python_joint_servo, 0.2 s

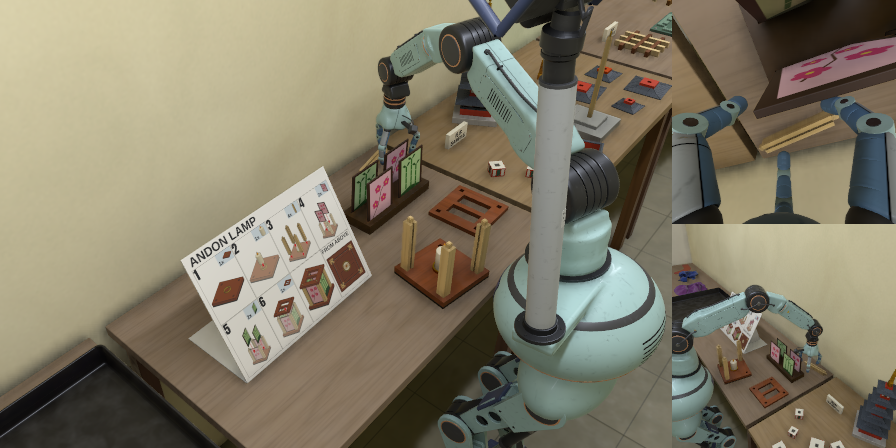R joints 21 54 67 4 52 -65, 574 -229 78, 0 0 -100, 74 67 0, 92, tips 0 -54 147, 47 27 147, -47 27 147. Torso joints 278. Base. Camera -364 1042 1104, 52 -57 -63, -75 -66 -2
arm.servo_j([0.367, 0.934, 1.176, 0.062, 0.904, -1.135])
arm.gripper.move(0.092)
arm.move_thumb(0.000, -0.054, 0.147)
arm.move_index(0.047, 0.027, 0.147)
arm.move_middle(-0.047, 0.027, 0.147)
torso.move(0.278)
base.move(0.000, 0.000, 0.000)

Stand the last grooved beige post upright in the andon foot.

arm.servo_j([0.365, 0.943, 1.162, 0.048, 0.900, -1.081])
arm.gripper.move(0.070)
arm.move_thumb(0.000, -0.042, 0.147)
arm.move_index(0.037, 0.021, 0.147)
arm.move_middle(-0.037, 0.021, 0.147)
